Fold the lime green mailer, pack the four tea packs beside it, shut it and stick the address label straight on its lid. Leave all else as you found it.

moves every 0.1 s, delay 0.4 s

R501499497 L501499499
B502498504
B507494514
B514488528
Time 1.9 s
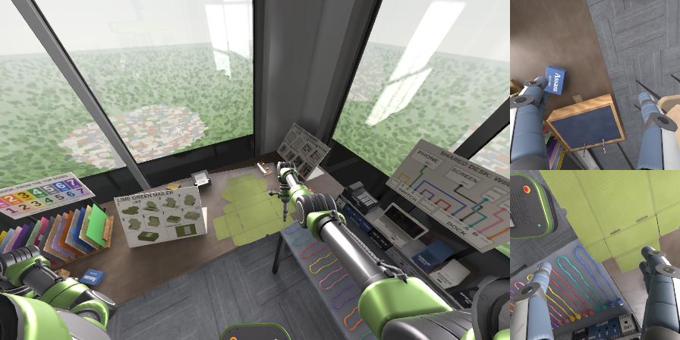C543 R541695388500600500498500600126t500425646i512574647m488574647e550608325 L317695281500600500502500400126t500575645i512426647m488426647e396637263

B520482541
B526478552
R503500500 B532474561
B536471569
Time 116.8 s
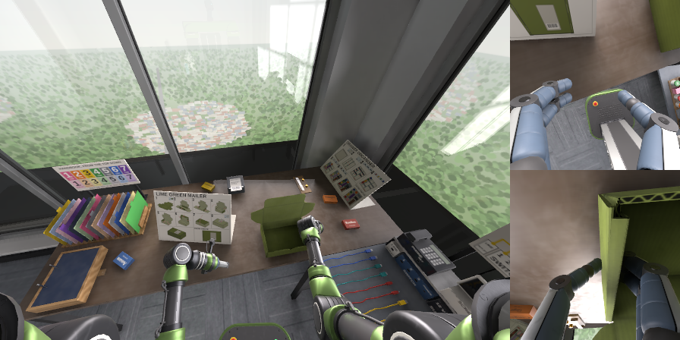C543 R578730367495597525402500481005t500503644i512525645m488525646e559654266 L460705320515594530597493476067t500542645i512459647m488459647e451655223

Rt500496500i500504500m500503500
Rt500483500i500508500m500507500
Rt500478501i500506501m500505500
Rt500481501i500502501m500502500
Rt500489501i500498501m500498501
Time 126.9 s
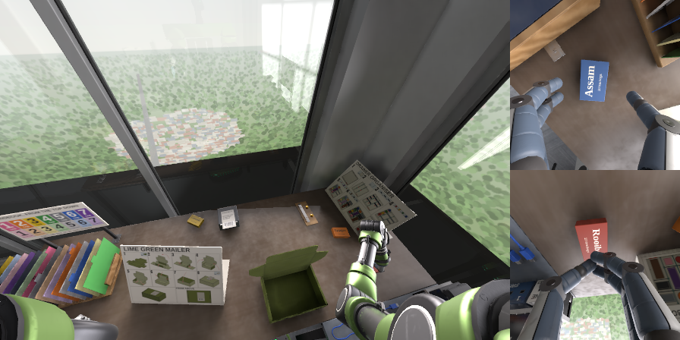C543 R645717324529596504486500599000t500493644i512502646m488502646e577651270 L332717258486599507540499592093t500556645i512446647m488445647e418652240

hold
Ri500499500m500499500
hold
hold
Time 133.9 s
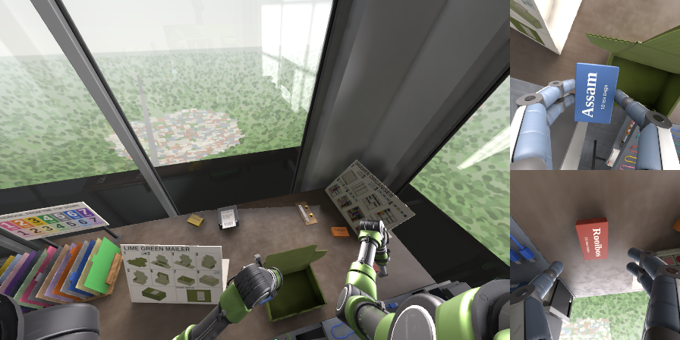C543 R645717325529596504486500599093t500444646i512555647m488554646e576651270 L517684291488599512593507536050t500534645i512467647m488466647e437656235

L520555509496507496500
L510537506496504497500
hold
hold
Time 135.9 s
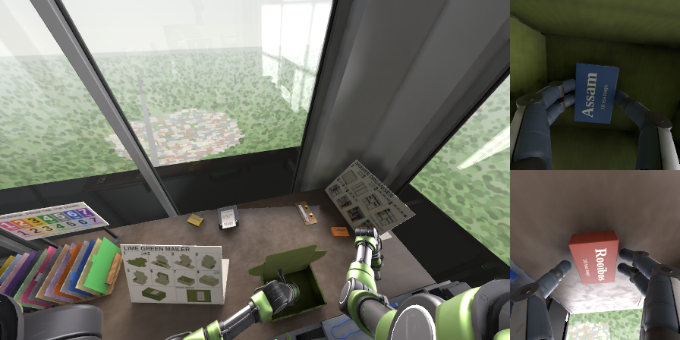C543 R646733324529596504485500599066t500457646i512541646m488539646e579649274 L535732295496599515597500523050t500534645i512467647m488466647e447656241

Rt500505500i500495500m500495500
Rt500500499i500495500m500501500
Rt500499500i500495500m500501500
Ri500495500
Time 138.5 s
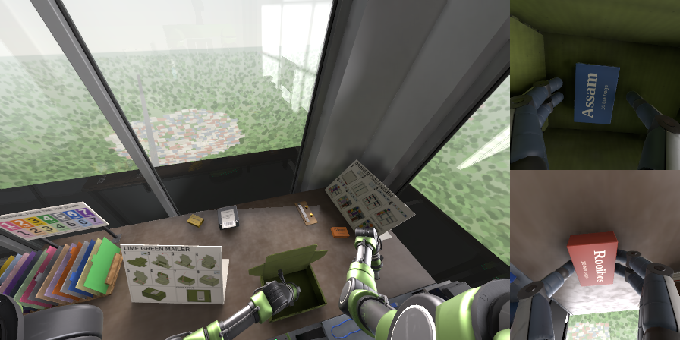C543 R646733324528596505485500599050t500466645i512533647m488533647e579649273 L535731295496599515597500523093t500555645i512446647m488446647e446656241

R448456480500470503500 L497427496509499499500
R442462479500472503500 L496427497509497498500
R439467479500474503500 L493427500507496497500
R437471479499476503500 L490428502505496495500
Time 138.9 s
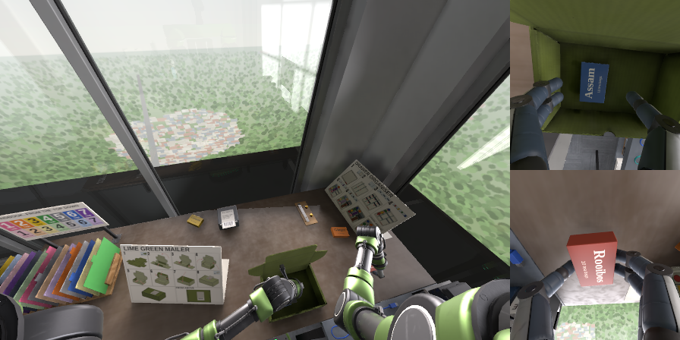C543 R640720322524596510464499593050t500466645i512533647m488533647e569654261 L535710295497599516597499522093t500555645i512446647m488446647e444656239

R435475480499477503500 L485429506503495494500
R434478481498478503500 L480431509501495494500
R432482483498478502500 L474435515499495494500
R431486486497478502500 L467441521499494495500
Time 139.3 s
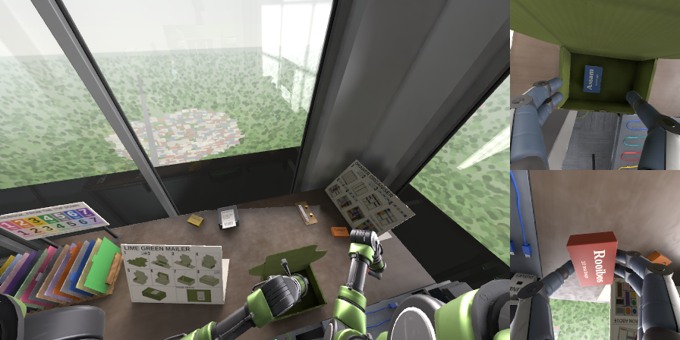C543 R622708317517597517437497578050t500466645i512533647m488533647e558656244 L534687295499597525597495525093t500555645i512446647m488446647e443656239

R430492487497478501500 L460450529499493496500
R430497488497477500500 L453462535499492498500
R430502487497475499500 L449475540499491499500
R430507485498473499500 L446486543499489501500
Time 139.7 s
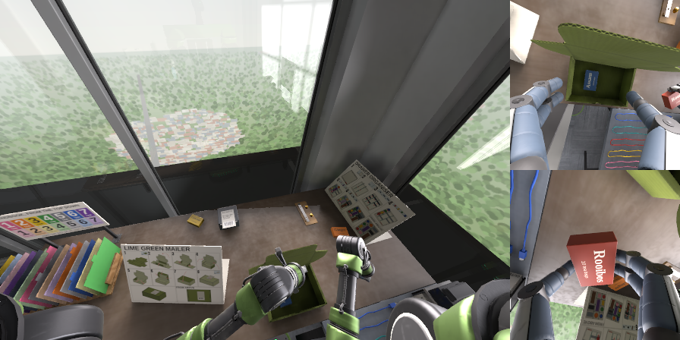C543 R601701311510598518420497560050t500466645i512533647m488533647e553655229 L528665299504596526595488530093t500555645i512446647m488446647e445656240

R433512482501470499500 L445496545499488502500
R438517480504466500500 L444503545499488503500
R449521480507463501500 L445508545498488503500
R463524483510461501500 L445512544498489504500
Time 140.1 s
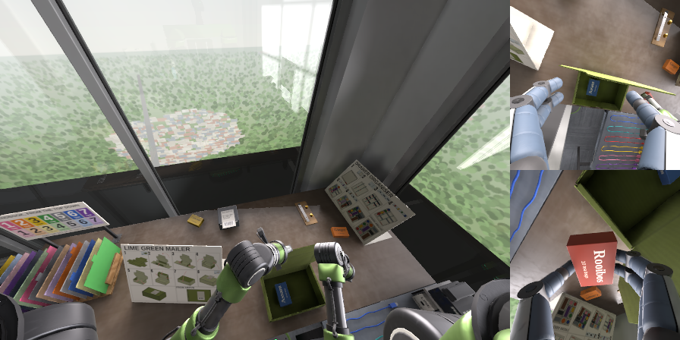C543 R579700307507598516407500538050t500466645i512533647m488533647e558653218 L513653310505597525591485538093t500555645i512446647m488446647e448656242

R476521487510467502500 L445515544498489503500
R487514492507478502500 L445518544498489503500
L445520544499489502500
L445522543499490502500
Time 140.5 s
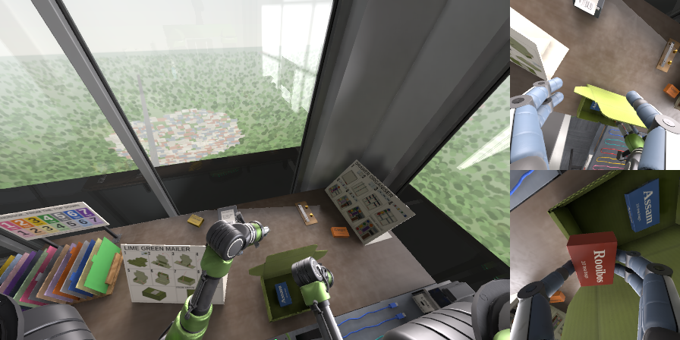C543 R559706301500597523400501496050t500466645i512533647m488533647e571648207 L494655327499597523585489552093t500555645i512446647m488446647e449656245

L445523543499491502500
L446524543499491502500
L446525542500491501500
L446526541500491501500
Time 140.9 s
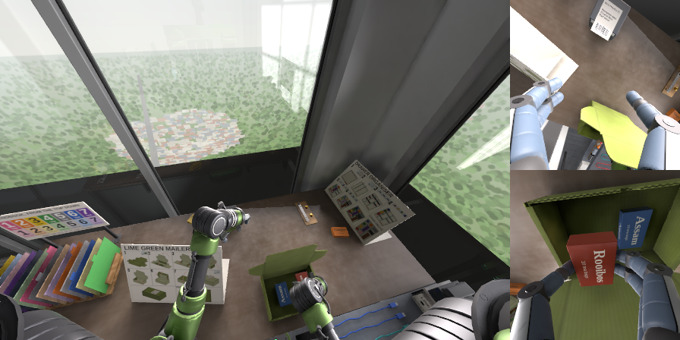C543 R555710300493596528402500478050t500466645i512533647m488533647e576644202 L478660340495598520579492560093t500555645i512446647m488446647e449656250

R500500499 L447527540500492500500
L447528539500492500500
L447530538500492501500
L447532537499491501500
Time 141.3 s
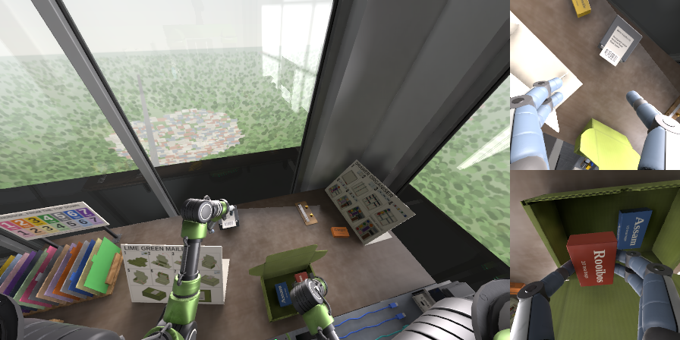C543 R556710299493596528403500477050t500466645i512533647m488533647e576644201 L461668353492598518573494568093t500555645i512446647m488446647e448655256

L448534537499491501500
L449535536499490500500
L451538535499490500500
L452541534498490501500
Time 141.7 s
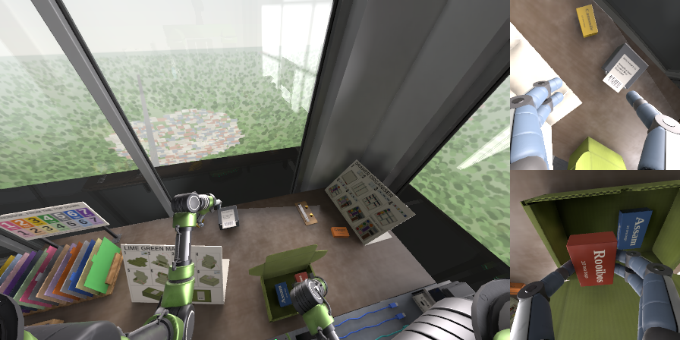C543 R556710299493596528403500477050t500466645i512533647m488533647e576644201 L444677366490598516567494574093t500555645i512446647m488446647e445653265

L456546532497489501500
L459550530497488501500
L466555525497487501500
L473561519498486501500
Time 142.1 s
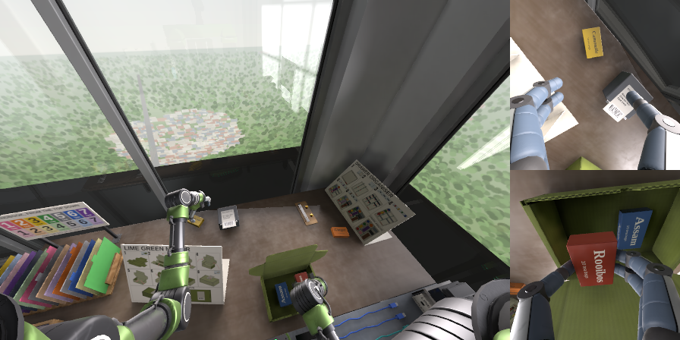C543 R556710299493596528403500477050t500466645i512533647m488533647e576644201 L428689378489599513558496581093t500555645i512446647m488446647e440650274

L483554512499488501500
L491535505501492501500
L497516501
L500505499501498500500
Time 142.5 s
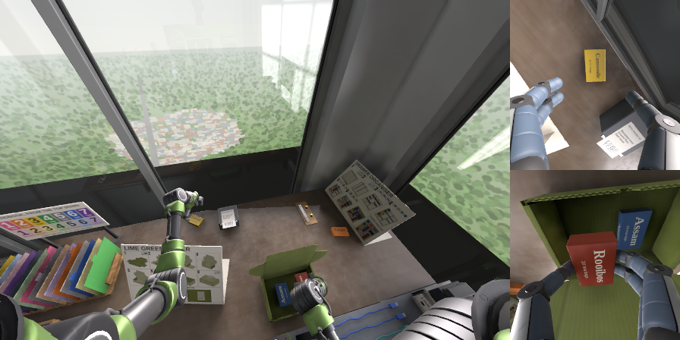C543 R556710299493596528403500477050t500466645i512533647m488533647e576644201 L415706387487599507547500588093t500555645i512446647m488446647e436644285

hold
hold
hold
hold
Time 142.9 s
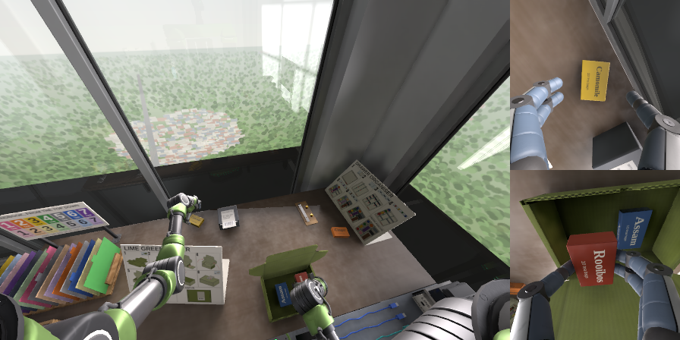C543 R556710299493596528403500477050t500466645i512533647m488533647e576644201 L411717389486599506539500592093t500555645i512446647m488446647e435643288

hold
R501500499 L501498499
L501498500
hold
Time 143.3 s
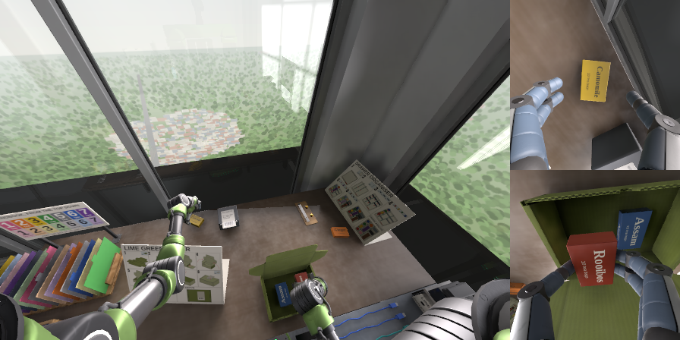C543 R556710299493596528403500477050t500466645i512533647m488533647e576644201 L411717390486599506538500592093t500555645i512446647m488446647e435643289

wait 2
R500513500 L500507499t500496500i500504500m500504500
R500526500500501500500 L499515498t500495500i500505500
R500537500 L498521498t500495500m500504500
R500541500500502500500 L497523499t500495500i500505500m500504500
R500540499 L498526499t500495500i500505500m500505500
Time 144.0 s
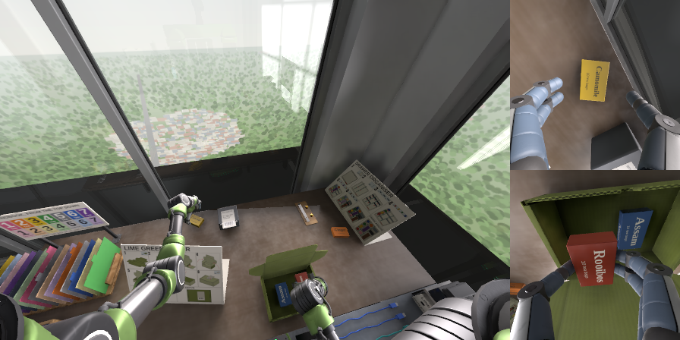C543 R556710299493596528403500477050t500466645i512533647m488533647e576644201 L411717390486599506538500592093t500555645i512446647m488446647e435642289

R500537499 L499527499t500495500i500505500
R500530499 L499524499t500495500i500505500m500505500
R500523499 L500519499t500495500i500505500m500505500
R500514499 L500512499t500495500i500505500m500505500
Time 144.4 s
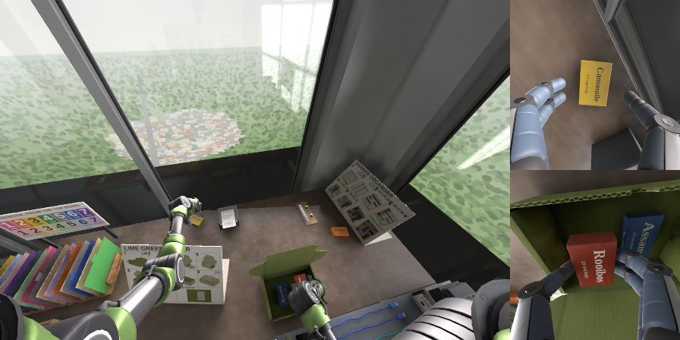C543 R556722300494596528402500479050t500466645i512533647m488533647e575646204 L411724390486599506538500592081t500549645i512452647m488451647e433640292

Lt500495500i500505500m500505500
Lt500495500i500505500m500505500
Lt500495500i500505500m500505500
Lt500495500i500505500m500505500
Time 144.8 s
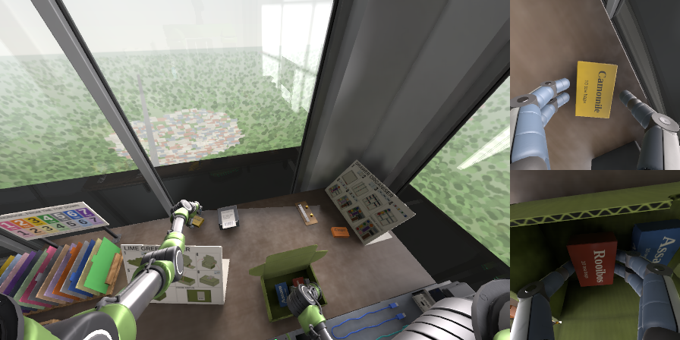C543 R556731300494596528402500479050t500466645i512533647m488533647e574647206 L411732390486599506538500592069t500543645i512457647m488456647e432637296

Lt500495500i500505500m500505500
Lt500495500i500505500m500505500
Lt500499500i500501500m500505500
Lt500499500i500501500m500501500
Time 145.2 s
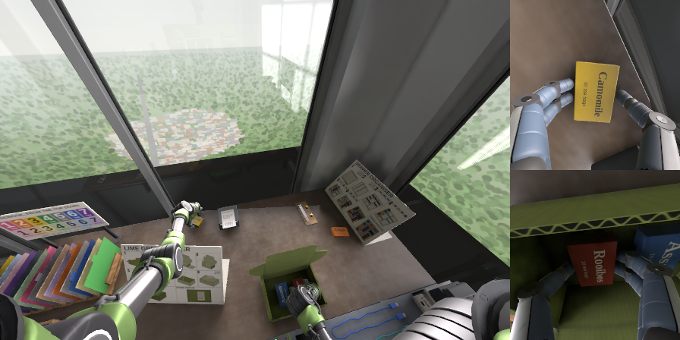C543 R556732300494596528402500479050t500466645i512533647m488533647e574647206 L411733390486599506538500592058t500537645i512463647m488462647e432637297

Lt500495499i500504499m500503499
Lt500491498i500506499m500505499
Lt500490498i500507499m500506499
R500500499t500504499i500496499m500496499 Li500507499m500507499
Rt500501500i500499500m500499500 Li500508499
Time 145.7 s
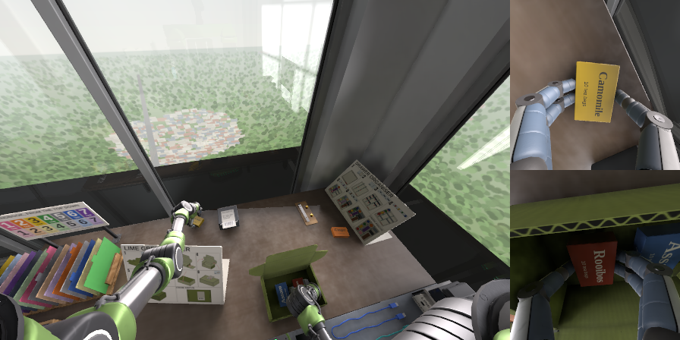C543 R556732300494596528402500479050t500466645i512533647m488533647e574647206 L411733390486599506538500592052t500535646i512466647m488465647e432637297

Rt500499500i500502500m500502500
Rt500498500i500503500m500503500
Rt500496500i500504500m500504500
Rt500492500i500508500m500508500
Rt500485500i500515500m500515500
Rt500483500i500517500m500517500
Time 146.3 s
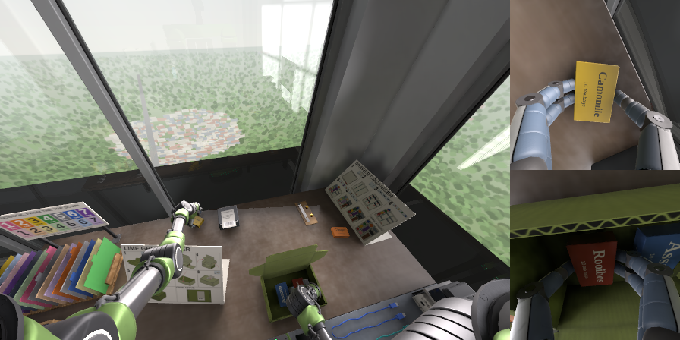C543 R556732300494596528402500479053t500464645i512534647m488534647e574647206 L411733390486599506538500592050t500533645i512466647m488466647e432637297

Rt500484500i500514500
Rt500488499
Ri500503500
Rt500500499
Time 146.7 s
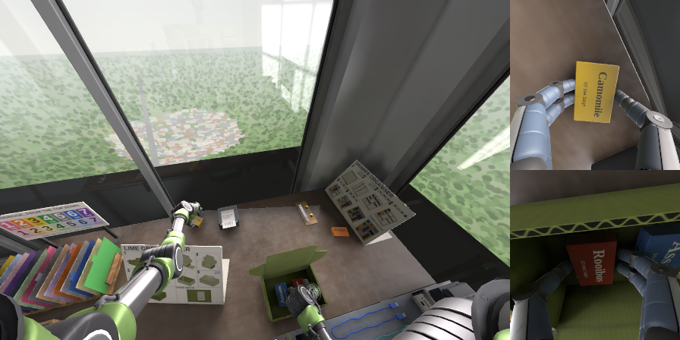C543 R556732300494596528402500479075t500453646i512545647m488545647e574647206 L411733390486599506538500592050t500533645i512466647m488466647e432637297

Rt500504501
Rt500504501
R500488499 L501492499500501500500
R500466499t500502500 L501480499
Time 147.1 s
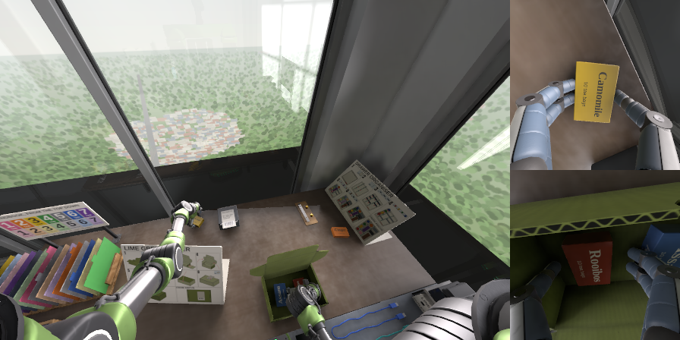C543 R556732300494596528402500479098t500439645i512555647m488554647e574647206 L411733390486599506538500592050t500533645i512466647m488466647e432637297

R501445498 L503464498499503500500
R501433497 L506448495499506500500
R502433496504506501500 L512438491499509500500
R502440497511516504500 L519435485501510500500
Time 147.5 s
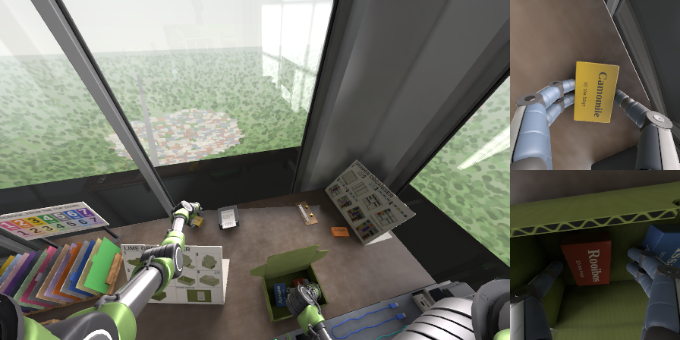C543 R556731299494596528402500479094t500443646i512555647m488554647e575647205 L411732390486599506539500592050t500533645i512466647m488466647e432638295

R505449497517526507500 L526437481503510500500
R508456498522532509500 L533440477505509500500
R511460499524535510500 L539443475506509500500
R514463500525535509500 L543447472506508500500
